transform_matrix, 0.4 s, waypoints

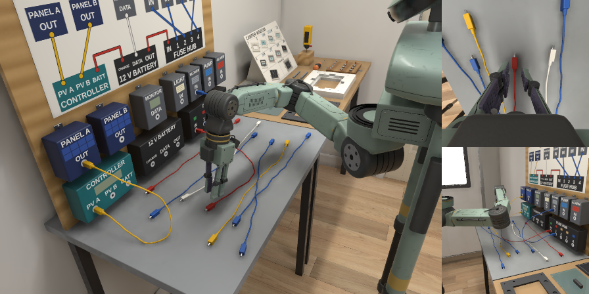R 602 159 61, 6 21 -98, 97 -25 1, 24. Base. Camera 174 795 648, 45 -73 -51, -87 -49 -6
matrix: 0.239 0.969 0.059 0.602 0.946 -0.246 0.209 0.159 0.217 0.006 -0.976 0.061; gripper: 0.024
base: 0.000 0.000 0.000

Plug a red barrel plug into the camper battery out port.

matrix: 0.231 0.971 0.057 0.601 0.948 -0.238 0.210 0.160 0.217 0.006 -0.976 0.022
